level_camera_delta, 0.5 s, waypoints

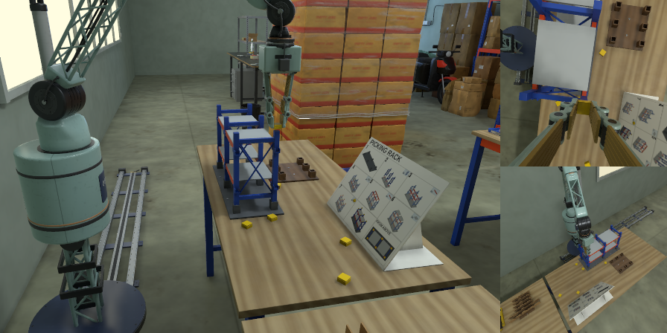R 95 313 1221, 0 100 0, 98 0 21, 26. Base. Camera 658, 0 37 93, 100 -1 0

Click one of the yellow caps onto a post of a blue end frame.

R500514500500500500489 B500501500
